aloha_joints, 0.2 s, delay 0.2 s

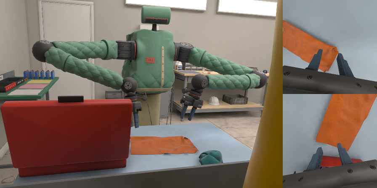R joints 91 61 -113 130 -115 64 136, 607 -243 96, 22 10 -97, 85 47 24, 41. L joints 68 45 -82 125 75 -75 -98, 595 55 123, 1 -29 -96, -7 95 -29, 41. Torso joints 756. Base. Camera 1623 -450 504, -95 23 -22, 22 97 4
[1.188, 0.788, -1.435, 2.186, 1.311, -1.315, -1.703, 0.37, 1.588, 1.069, -1.964, 2.267, -2.013, 1.110, 2.367, 0.37, 0.756, 0.000, 0.000, 0.000]

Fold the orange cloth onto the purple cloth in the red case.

[1.193, 0.728, -1.426, 2.178, 1.296, -1.401, -1.357, 0.37, 1.601, 1.055, -1.964, 2.224, -1.931, 1.103, 2.205, 0.37, 0.756, 0.000, 0.000, 0.000]
